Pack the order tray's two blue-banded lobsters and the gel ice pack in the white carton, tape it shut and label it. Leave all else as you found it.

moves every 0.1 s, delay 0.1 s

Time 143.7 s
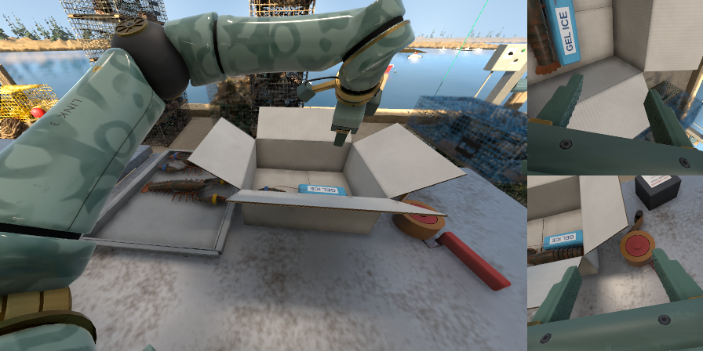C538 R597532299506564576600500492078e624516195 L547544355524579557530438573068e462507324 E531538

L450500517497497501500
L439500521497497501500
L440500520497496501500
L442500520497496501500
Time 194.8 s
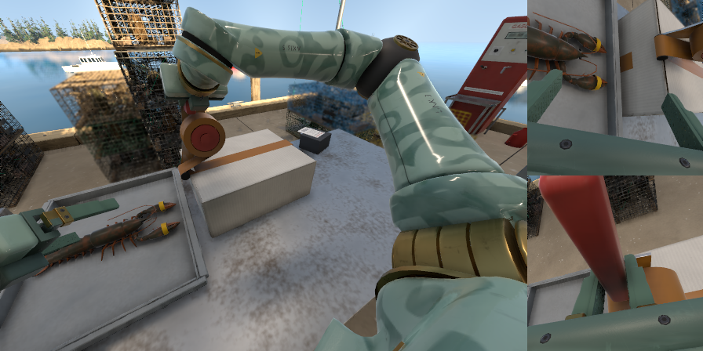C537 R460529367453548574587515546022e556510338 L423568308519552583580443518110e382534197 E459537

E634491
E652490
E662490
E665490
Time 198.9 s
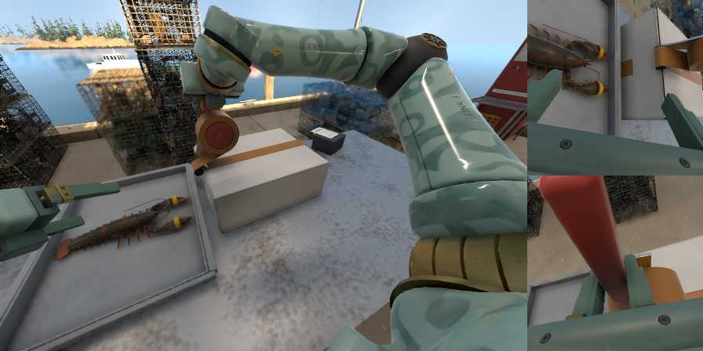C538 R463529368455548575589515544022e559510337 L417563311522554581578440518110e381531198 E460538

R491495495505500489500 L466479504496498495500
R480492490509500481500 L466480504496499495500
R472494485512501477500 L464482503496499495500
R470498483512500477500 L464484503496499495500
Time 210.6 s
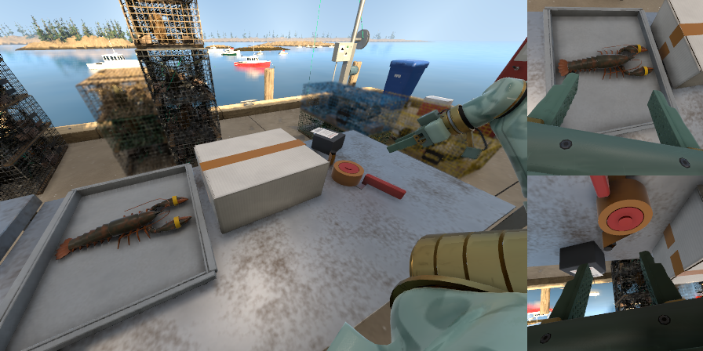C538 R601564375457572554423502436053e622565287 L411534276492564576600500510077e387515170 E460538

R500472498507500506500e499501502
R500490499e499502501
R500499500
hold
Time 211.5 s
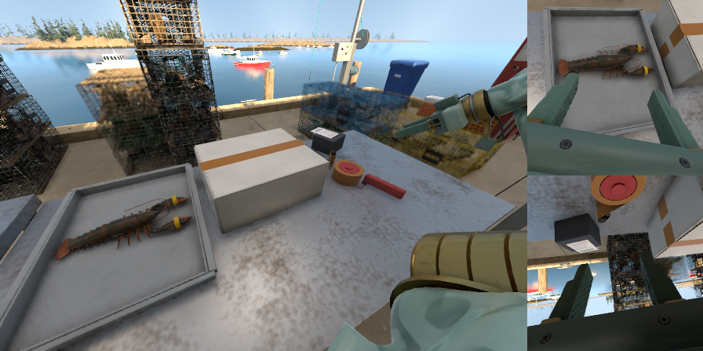C538 R600554375452564560424503436053e622565287 L411534276492564576600500510077e387515170 E460538

R482486508509491496500e500493507
R473480510513486494500e500491508
R464474511517483493500e500487511
R455469512521480493500e499487513
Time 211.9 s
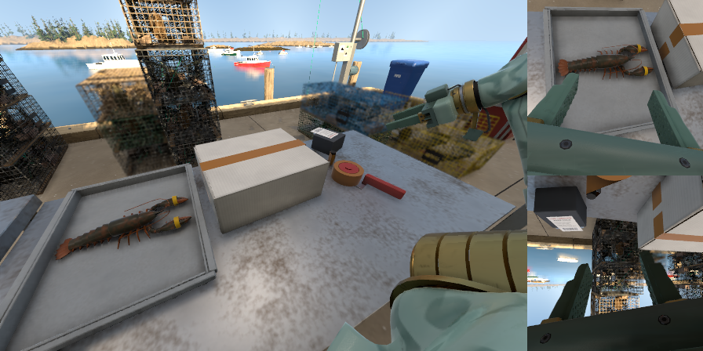C538 R591547379446558561436519426053e621563291 L411534276492564576600500510077e387515170 E460538

R446464511524477493500e496486519
R436459507528474494500e495483521
R428456502531472495500e494482521
R421454495532472498500e491480525
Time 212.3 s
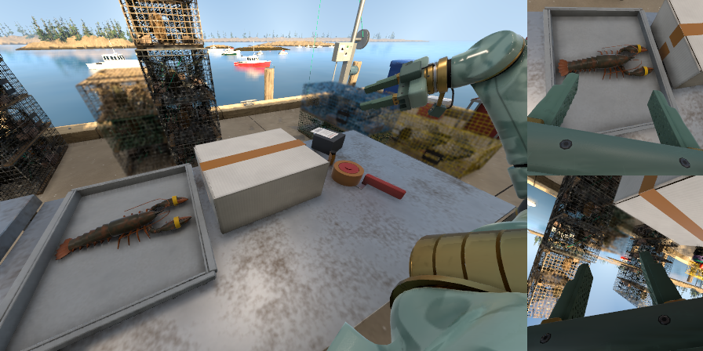C538 R565530383430541558468554423053e620556298 L411534276492564576600500510077e387515170 E460538

R416452488533472501500e489480526
R413452480534472504500e487479528
R413454472533474508500e483480528
R416456466530477512500e480481527
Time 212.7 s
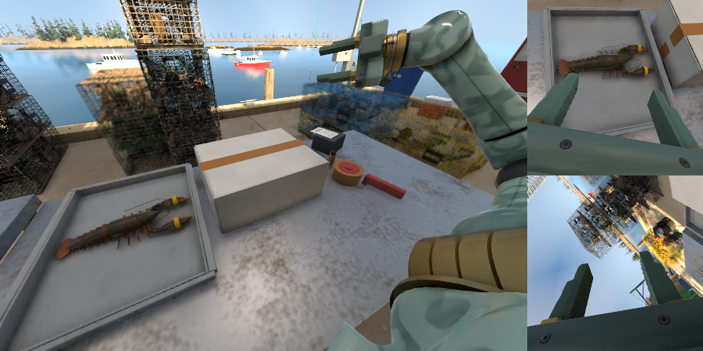C538 R529510376409515538494587451053e615547309 L411534276492564576600500510077e387515170 E460538

R421459464527481515500
R426463464524485517500
R433470467518490517500
R438478471513495516500
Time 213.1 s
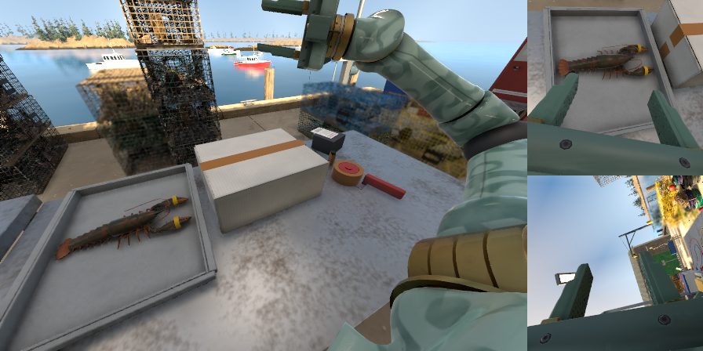C538 R495493361402484513482597485053e605538322 L411534276492564576600500510077e387515170 E460538

R443487478508501514500
R447497485504506511500e465490522
R453507492500509506500e465492519
R458517499496512501500e466494517
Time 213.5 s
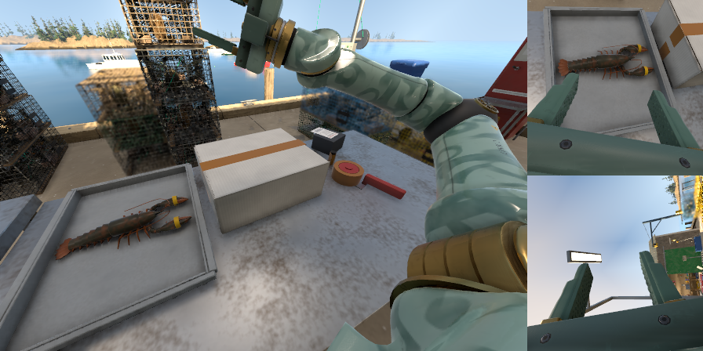C538 R470489353407466513465593496053e590532332 L411534276492564576600500510077e387515170 E460538

R462527503494515496500e466497515
R467534505493516492500e468499513
R473539507492515489500e470498510
R479541507493514487500e474499508
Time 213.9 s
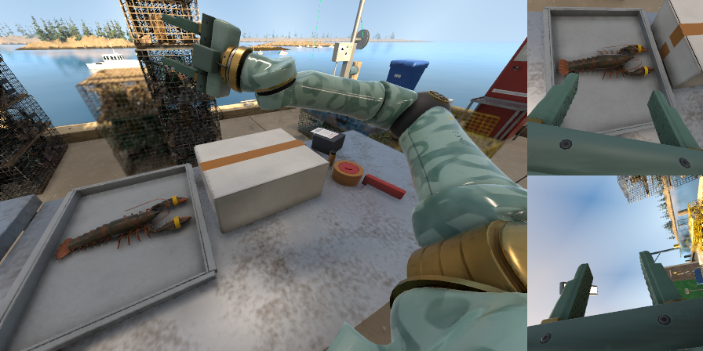C538 R454501355410475536471595494053e575531339 L411534276492564576600500510077e387515170 E460538

R485542505494514485500e476502507
R489543502494513484500e477503506
R493540500495511484500e478501504
R496536499496509484500e481500503
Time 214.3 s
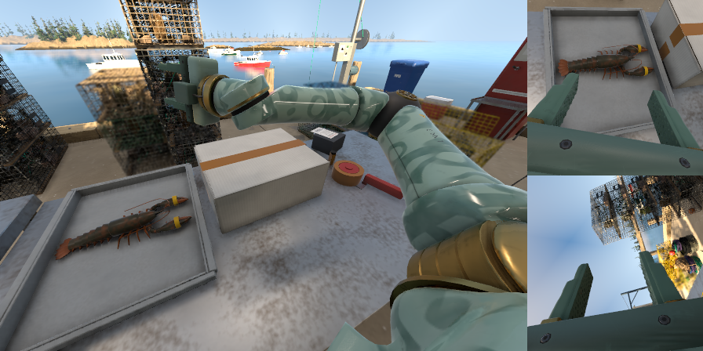C538 R447520357416499554491599488053e564531342 L411534276492564576600500510077e387515170 E460538

R498531497497507486500e483500502
R500528496498506487500e486502502
R501523496499504489500e488502501
R501517496500503491500e491501501
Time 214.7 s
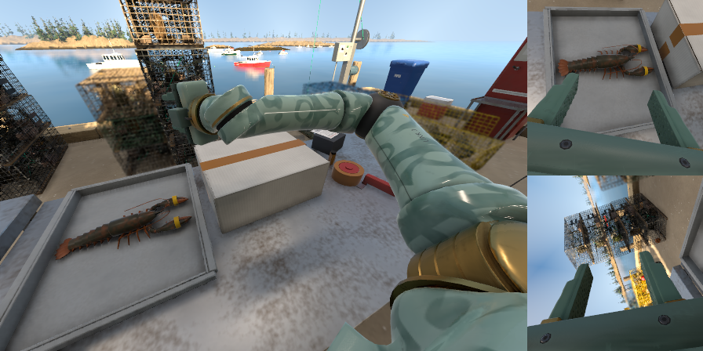C538 R446534356424518562510598485053e557532343 L411534276492564576600500510077e387515170 E460538

R501511497500502493500e492499500
R501506498e497500500
R501501499500501499500e498500500
hold
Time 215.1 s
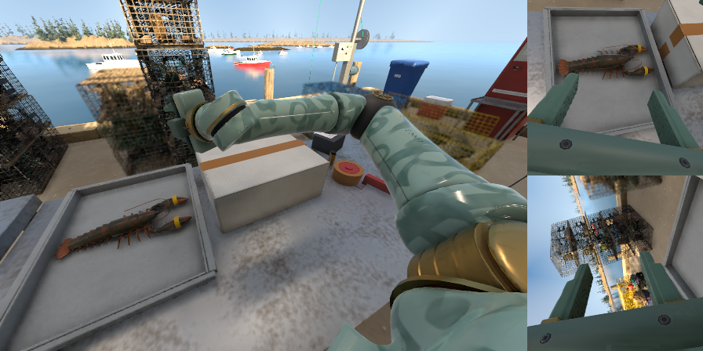C538 R446538355427524564518597484053e554532343 L411534276493564576600500510077e387515170 E460538

hold
hold
B499499499
B496497495
B492493489
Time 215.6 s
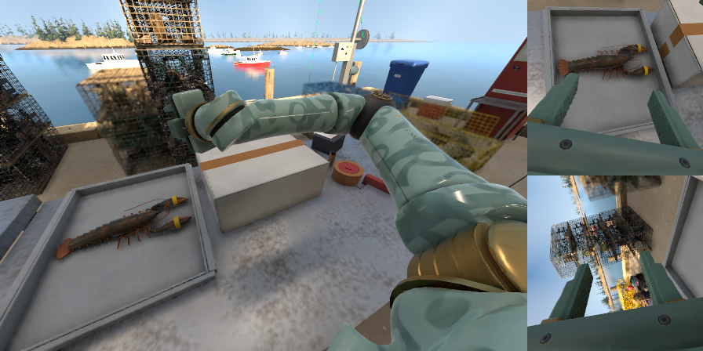C538 R447538355427524564518597484053e554532343 L411534276493564576600500510077e387515170 E460538

B488489483
R502499500 B484485478
B479482473
B475479467
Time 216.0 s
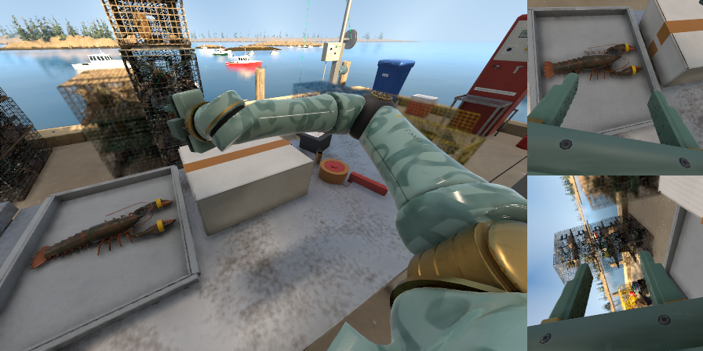C538 R447538355427524565518597484053e554532343 L411534276493564576600500510077e387515169 E460538

B471475462
B468472457
L502499500 B465470453
B462468449
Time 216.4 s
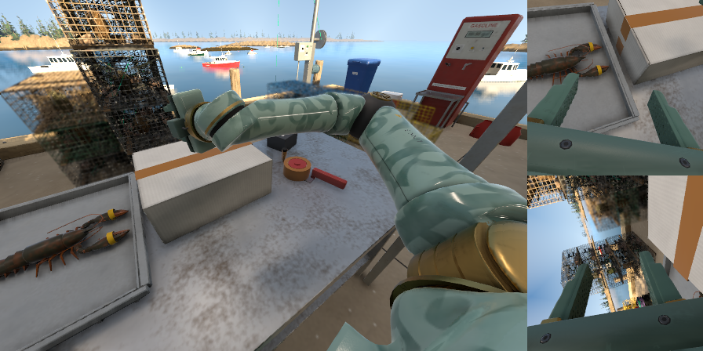C538 R446538355427524564518597484053e554532343 L411534276493564576600500510077e387515169 E460538

B460467448
B457464444
B455463441
B453462439
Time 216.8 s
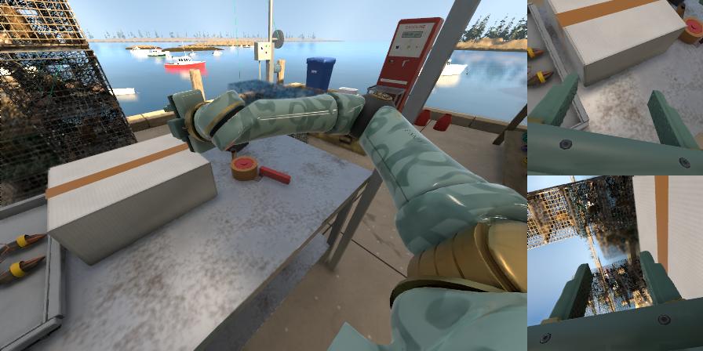C538 R446538355427524564518597484053e554532343 L412534276493564576600500510077e387515170 E460538

B453461438
B452460437
B452460437
B452461437
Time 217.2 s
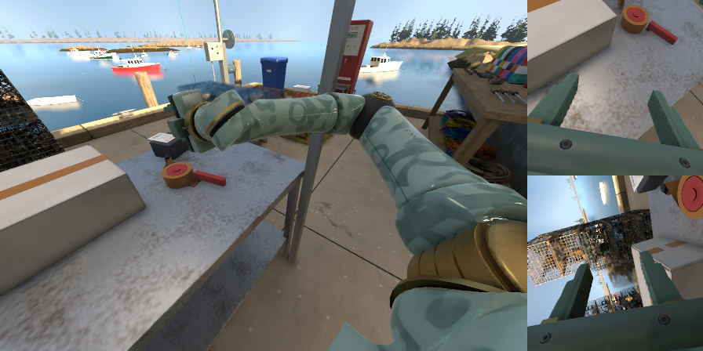C538 R446538355427524564518597484053e554532343 L412534276493564576600500510077e387515170 E460538

B453462439
B454462440
B456463442
B457464444
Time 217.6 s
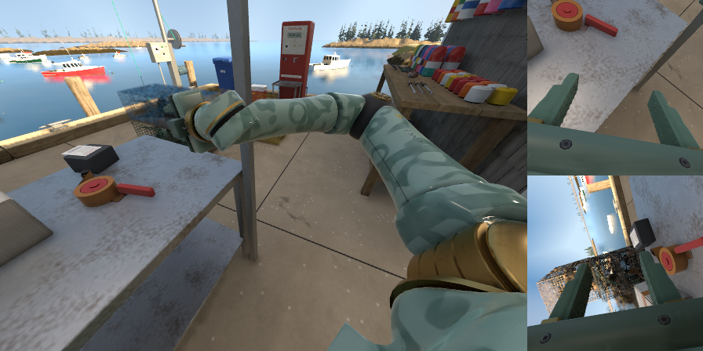C538 R446538355427524564518597484053e554532343 L412534276492564576600500510077e387515170 E460538

B460467447
B463469450
B466471455
B469473459
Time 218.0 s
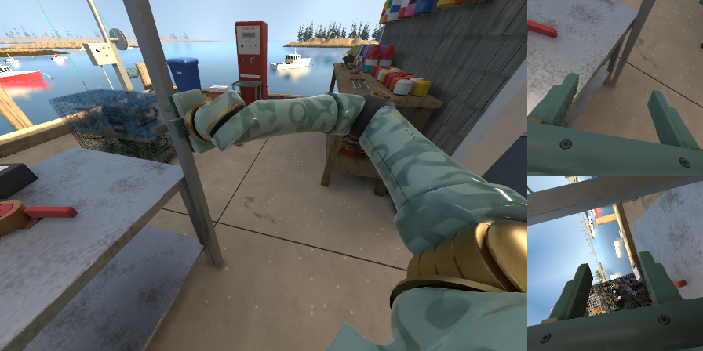C538 R446538355427524564518597484053e553532343 L411534276492564576600500510077e386515170 E460538

B472476463
B475479467
B479482472
B484486478
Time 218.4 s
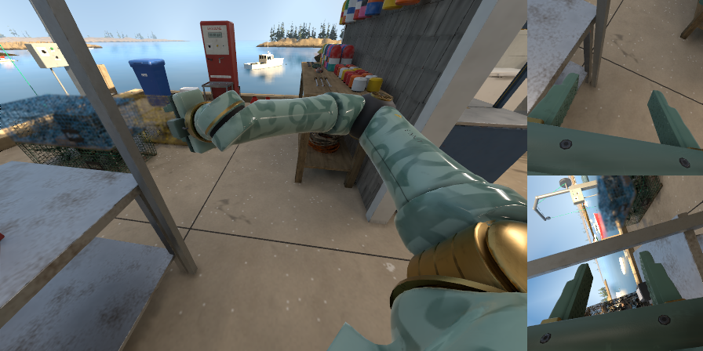C538 R446538355427524564518597484053e554532343 L411534276492564576600500510077e387515170 E460538

B489489484
B493493490
hold
hold
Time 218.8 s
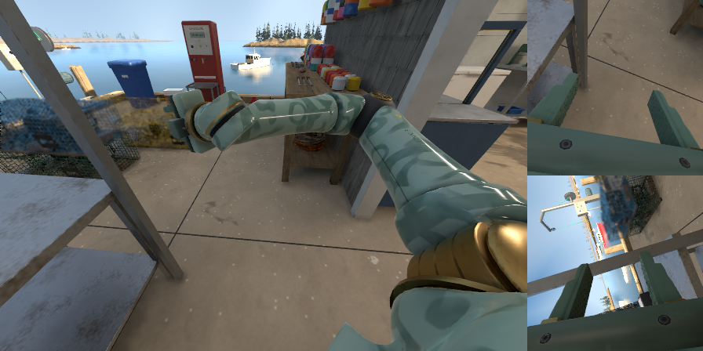C538 R446538355427524564518597484053e553532343 L411534276492564576600500510077e386515170 E460538

hold
hold
hold
hold
